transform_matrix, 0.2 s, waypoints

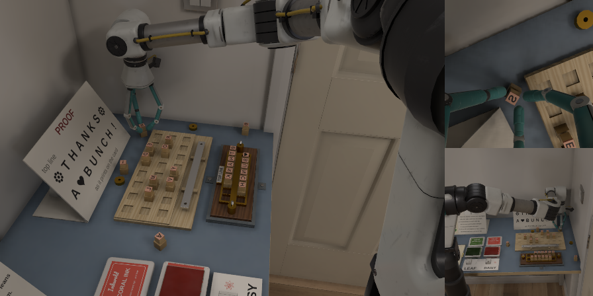R 408 -713 38, -1 0 -100, -48 88 0, 23, tips 0 -27 200, 11 7 199, -12 7 200. Base. Camera 233 159 691, -5 -77 -64, -100 3 5
matrix: -0.877 -0.480 -0.006 0.408 -0.480 0.877 0.002 -0.713 0.004 0.004 -1.000 0.038; gripper: 0.023; thumb: 0.000 -0.027 0.200; index: 0.011 0.007 0.199; middle: -0.012 0.007 0.200
base: 0.000 0.000 0.000

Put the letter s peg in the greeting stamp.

matrix: -0.877 -0.481 -0.005 0.408 -0.481 0.877 0.000 -0.712 0.005 0.003 -1.000 0.032; index: 0.012 0.007 0.200
